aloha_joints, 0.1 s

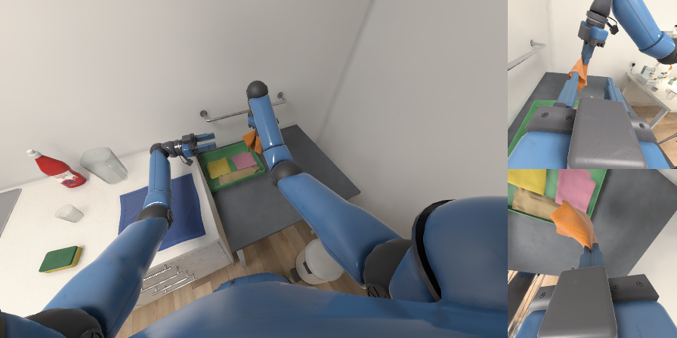R joints -8 54 66 -8 -112 -41, 716 -150 1067, 15 -10 -98, 71 -68 18, 3. L joints 7 41 52 94 -93 -87, 677 68 1091, 6 -100 7, -100 -6 -1, 50. Torso joints 677. Base. Head -10 52. Camera 104 -13 1596, 60 -11 -79, -17 -98 0
[0.127, 0.723, 0.909, 1.646, -1.630, -1.513, 0.53, -0.145, 0.948, 1.152, -0.132, -1.963, -0.718, 0.04, 0.677, 0.000, 0.000, 0.000, -0.176, 0.909]

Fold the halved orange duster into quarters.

[0.127, 0.721, 0.912, 1.646, -1.629, -1.511, 0.53, -0.135, 0.935, 1.179, -0.087, -1.963, -0.569, 0.05, 0.677, 0.000, 0.000, 0.000, -0.176, 0.909]
